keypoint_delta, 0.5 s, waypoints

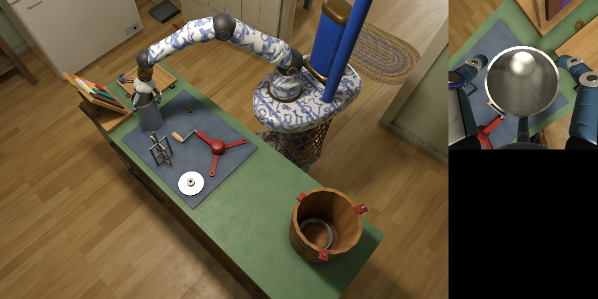R -415 1140 906, -29 96 -2, 40 14 91, 117, tips 0 -68 147, 57 33 147, -57 33 147. Base. Camera 1333, -4 87 49, 100 4 0

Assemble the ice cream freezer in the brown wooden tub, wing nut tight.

R501503500507503518491498484t500511500i487492500m513493500
